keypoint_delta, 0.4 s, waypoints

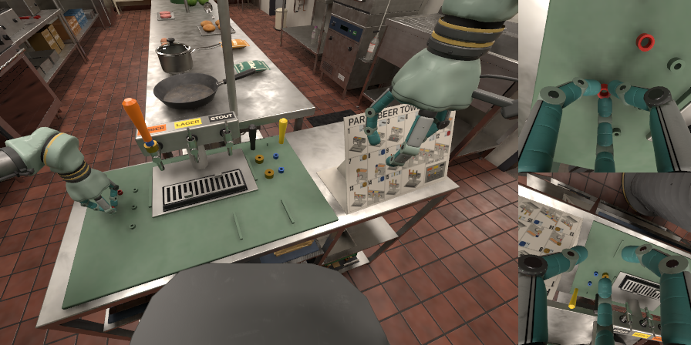R 229 237 272, 0 100 0, -99 0 -17, 45, tips 0 -31 146, 26 16 146, -26 15 146. L -455 547 349, 0 100 0, 27 0 96, 11, tips 0 13 146, 12 -7 145, -12 -7 146. Base. Head 0 48. Camera 1383, 0 74 67, 100 0 0

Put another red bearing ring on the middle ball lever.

R500500500505500500496500499t500501500i500500500m500500500 L545418487498500488505501510t500495498i494504497m507504497 B500500500
